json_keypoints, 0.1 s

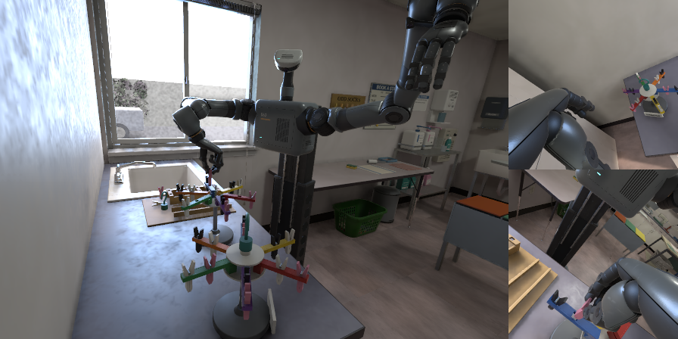R 493 -30 246, 5 0 -100, -93 38 -5, 4, tips 17 38 124, 25 59 125, 6 58 124, -14 43 56. L 441 606 580, 0 0 -100, -100 0 0, 96, tips 17 13 122, 29 -106 123, 6 -107 125, -18 -107 121. Base. Camera 1104 707 535, -74 -62 -28, -65 75 6
{"right": {"points": [487.0, -30.5, 365.5, 504.1, -35.0, 246.2, 482.1, -26.0, 245.1], "thumb": [17.0, 38.3, 123.6], "index": [24.6, 59.3, 124.6], "middle": [5.6, 58.0, 123.9], "ring": [-13.6, 43.3, 56.0]}, "left": {"points": [440.8, 606.2, 699.6, 382.7, 605.8, 579.7, 498.7, 606.2, 579.6], "thumb": [16.9, 12.6, 122.0], "index": [29.1, -106.0, 123.5], "middle": [5.6, -106.9, 124.6], "ring": [-18.0, -107.0, 121.0]}, "base": [0.0, 0.0, 0.000]}

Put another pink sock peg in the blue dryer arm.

{"right": {"points": [487.2, -30.4, 360.4, 502.5, -34.0, 241.0, 484.0, -26.5, 240.1], "thumb": [18.8, 48.9, 120.3], "index": [24.6, 53.4, 122.7], "middle": [5.6, 54.1, 122.1], "ring": [-13.4, 43.4, 56.0]}, "left": {"points": [440.6, 605.9, 699.8, 382.4, 605.5, 579.8, 498.4, 605.9, 579.7]}}
